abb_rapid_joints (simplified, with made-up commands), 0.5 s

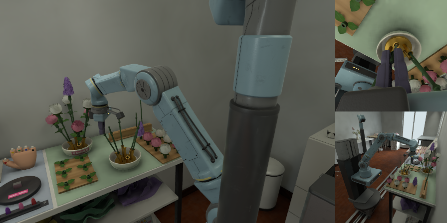R joints -21 33 -10 74 -18 85 -64, 618 156 156, 3 2 -100, 77 -64 1, 5. Torso joints 356. Base. Camera -179 392 534, 76 -55 -35, -59 -81 0
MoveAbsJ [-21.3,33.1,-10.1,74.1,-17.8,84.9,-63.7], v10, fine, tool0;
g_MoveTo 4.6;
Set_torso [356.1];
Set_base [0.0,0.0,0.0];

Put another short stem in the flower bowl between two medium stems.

MoveAbsJ [-21.0,32.8,-9.9,76.9,-16.7,81.8,-63.0], v30, fine, tool0;
g_MoveTo 0.0;
Set_base [0.0,0.2,0.0];
